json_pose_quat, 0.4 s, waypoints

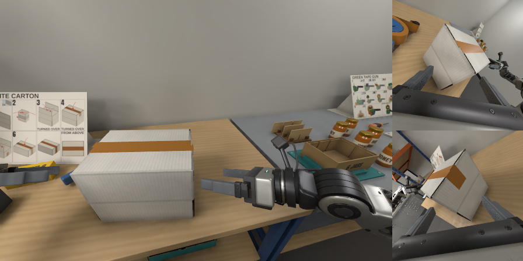R 370 -58 152, 44 83 -33, 69 -55 -47, 110. L 359 331 181, 47 -80 -36, -62 -59 51, 110. Base. Camera 130 -1 423, 86 -1 -50, -1 -100 0
{"right": {"position": [0.370, -0.058, 0.152], "rotation": [0.415, -0.783, -0.227, -0.404], "gripper": 0.110}, "left": {"position": [0.359, 0.331, 0.181], "rotation": [0.409, 0.802, -0.189, 0.392], "gripper": 0.110}, "base": [0.000, 0.000, 0.000]}

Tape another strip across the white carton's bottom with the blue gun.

{"right": {"position": [0.370, -0.057, 0.152]}, "left": {"position": [0.358, 0.330, 0.151], "rotation": [0.404, 0.790, -0.201, 0.416]}}
